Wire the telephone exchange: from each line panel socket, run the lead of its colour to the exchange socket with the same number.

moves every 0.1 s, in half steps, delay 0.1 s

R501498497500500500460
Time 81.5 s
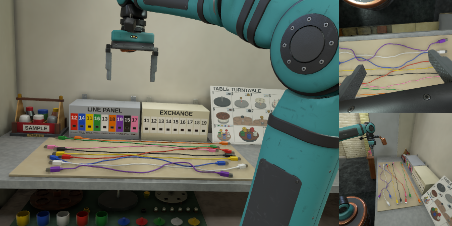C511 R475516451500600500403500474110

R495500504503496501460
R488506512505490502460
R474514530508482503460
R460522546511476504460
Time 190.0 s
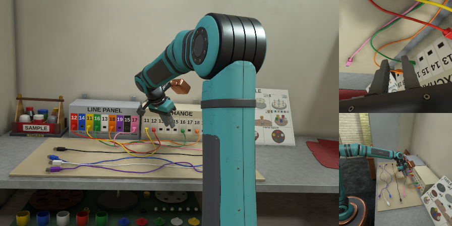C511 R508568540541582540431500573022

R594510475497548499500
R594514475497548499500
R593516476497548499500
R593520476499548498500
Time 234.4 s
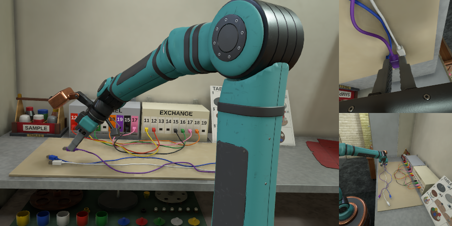C511 R425576478443582503493499400014

R536480594502548499500
R537480595503548501500
R536482594503548501500
R537486595502548499500
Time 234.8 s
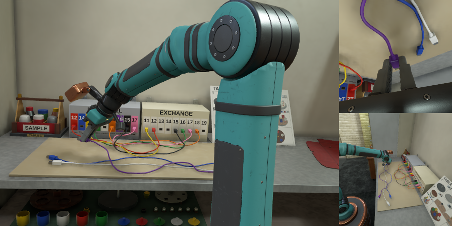C511 R430573492445582517469499405014

R537488595502548499500
R537490595502548499500
R537492595502548499500
R535492596502548499500
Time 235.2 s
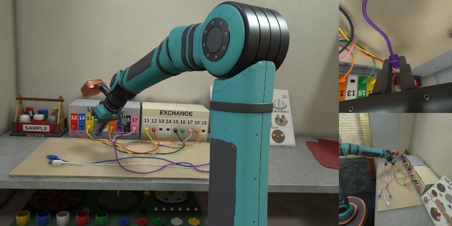C511 R437571508452582532444499417014

R533496597502548499500
R533498597502548499500
R533500597502548499500
R533502597502548499500
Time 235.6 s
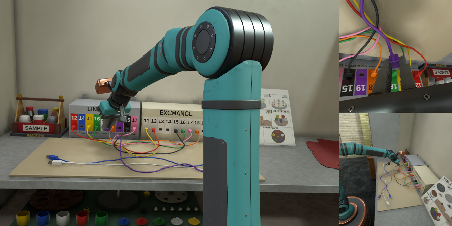C511 R443571525463582544423499436014

R532508598502548499500
R531514596502548499500
R525520590502548499500
R519528577502548499500
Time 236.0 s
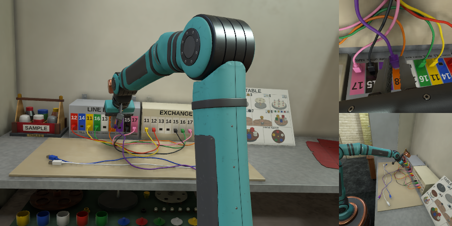C511 R449572544479582553407499464014

R511530559502544499500
R505528538502534499500
R501520521500522500500
R502510508500512500500
